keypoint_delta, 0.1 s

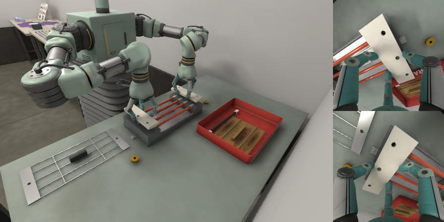R -85 422 577, 1 100 0, 72 -1 69, 57, tips 0 -43 147, 29 18 146, -28 17 146. L 106 423 760, 0 100 0, 72 0 69, 58, tips 0 43 147, 29 -17 146, -29 -17 146. Base. Camera 525, 2 58 82, 100 -3 0

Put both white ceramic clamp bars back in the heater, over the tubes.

R500506500511501511488501489t500518496i496488497m503488498 L500505500488500489511501511t500482496i497512498m503513497 B500500500
